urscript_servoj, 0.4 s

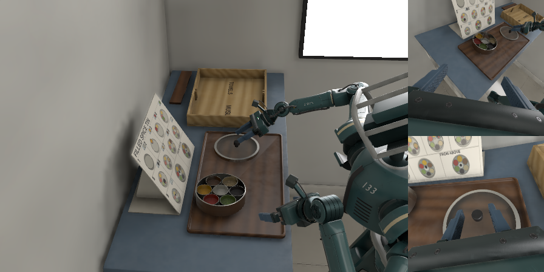R joints 84 114 -101 102 -62 20 -35, 395 -596 73, 83 0 -55, 1 -100 1, 50. L joints 71 48 -28 126 -82 83 11, 388 104 305, 35 -72 -60, -90 -44 0, 110. Torso joints 371. Base. Camera 661 1112 1257, -6 -82 -57, -100 9 -3
servoj([1.4709, 1.9831, -1.7657, 1.7848, -1.0737, 0.3486, -0.6178]) # right
rq_move(140) # right
servoj([1.2411, 0.8379, -0.4972, 2.1988, -1.4313, 1.4552, 0.1962]) # left
rq_move(0) # left
set_torso([0.371])
set_base([0.000, 0.000, 0.0000])

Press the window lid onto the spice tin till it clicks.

servoj([1.5286, 1.9304, -1.8936, 1.7414, -1.0027, 0.2818, -0.7066]) # right
